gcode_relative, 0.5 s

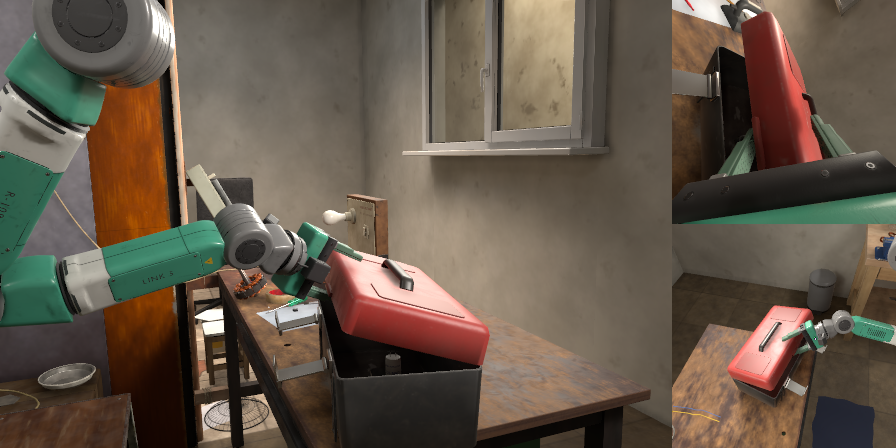R 190 -328 215, 38 -82 -44, -12 -51 85, 72. Base. Camera -638 -32 429, 94 -32 -14, -33 -94 -3

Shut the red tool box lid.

G91 G1 X7.7 Y30.2 Z-35.5 A-6.1 B2.9 C-3.2 S71.6
